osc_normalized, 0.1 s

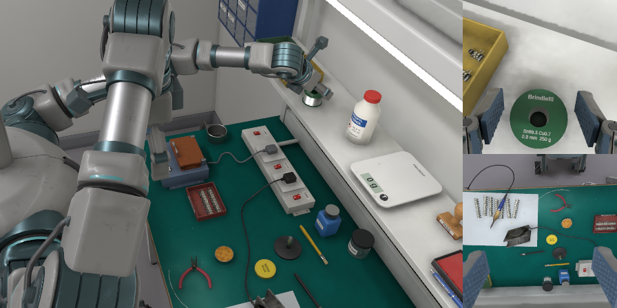R 258 -180 1353, 0 0 -100, 0 100 0, 96. L 786 141 1169, 70 26 -67, 35 -94 0, 70. Base. Camera 172 -656 1812, 31 66 -69, 93 -36 8

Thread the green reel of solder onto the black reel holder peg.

[0.000, 0.000, 0.000, 0.000, 0.000, 0.000, -1.00, -0.005, 0.001, -0.045, 0.000, 0.000, 0.000, -0.45, 0.000, 0.000, 0.000]
